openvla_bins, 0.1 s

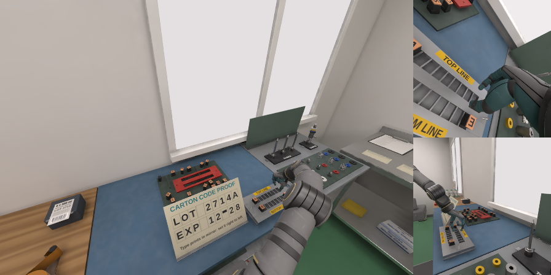R 388 266 832, 13 89 44, -31 -39 87, 17, tips 13 19 105, 13 59 106, 6 36 58. Base. Head -26 31. Camera 743, 0 -85 -52

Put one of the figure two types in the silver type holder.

107 123 135 127 137 144 55 128 128 128 128 128 128 128 128 128 128 128 128 128 128
